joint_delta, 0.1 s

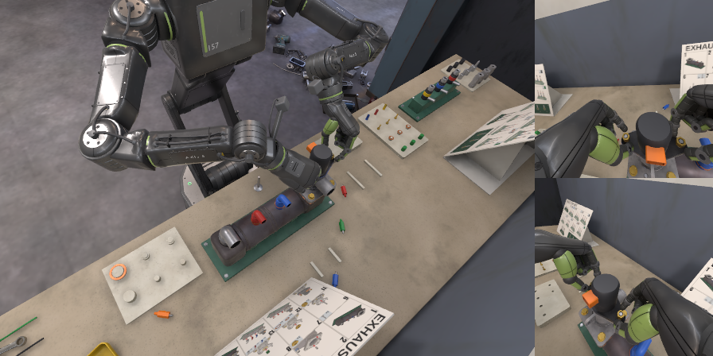R joints 73 38 -68 96 80 -58 36, 524 -43 214, -21 39 -90, 89 46 -1, 10, tips 15 29 124, 15 64 125, 7 44 69, -10 41 61, -22 41 55. L joints 70 32 -70 116 35 -92 109, 520 56 215, 21 -39 -90, -89 -46 -1, 10, tips 14 -30 124, 15 -65 126, 7 -44 69, -10 -39 62, -22 -40 56. Torso joints 443. Base. Camera 769 -378 821, -40 35 -85, 58 81 6

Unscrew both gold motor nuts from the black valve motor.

R493511488595309464794501t500500500i500500500m499500502r500500501l501498504 L498561515479597661306501t501501500i500501500m499500502r500500501l500500501 B500500500
